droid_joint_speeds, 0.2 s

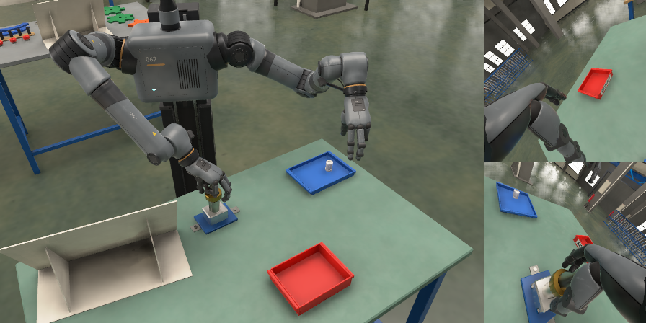R joints 114 30 -128 98 -53 4 174, 458 113 121, 0 0 -100, 41 91 0, 64, tips 17 6 124, 27 87 125, 6 87 125, -13 40 67. L joints -6 57 35 117 64 -89 4, 462 520 283, 1 1 -100, -100 0 -1, 96, tips 17 13 122, 29 -106 123, 6 -107 125, -13 -40 67. Torso joints 701. Base. Camera 1374 170 960, -78 3 -62, 6 100 -3

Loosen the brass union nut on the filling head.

[0.02, -0.01, -0.01, 0.01, 0.01, -0.01, 0.01, 0.38, 0.000, 0.015, 0.000, -0.001, -0.023, 0.000, 0.000, -0.026, 0.000, 0.000, 0.000, 0.000, 0.00, 0.00, 0.01, 0.00, 0.00, 0.00, -0.01, 0.00, 0.000, 0.000, 0.000, 0.000, 0.000, 0.000, 0.000, 0.000, 0.000, 0.000, 0.000, 0.000, 0.000, 0.000, 0.000, 0.00]
